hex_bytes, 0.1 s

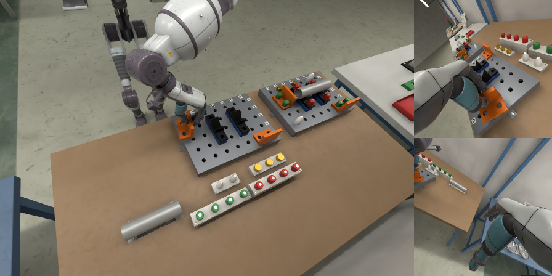R -575 358 440, 0 100 0, 38 0 -92, 119, tips 21 -14 152, 30 130 154, 6 130 155. L -10 546 410, 0 100 -1, -97 0 -25, 6, tips 21 -42 153, 33 -68 155, 8 -68 154. Base. Camera 674, 7 85 52, 100 -9 0

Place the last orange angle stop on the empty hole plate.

8008008008008008000008008008008008008008008008008067A48267F6810756FFF800800800800800800800800800800800800
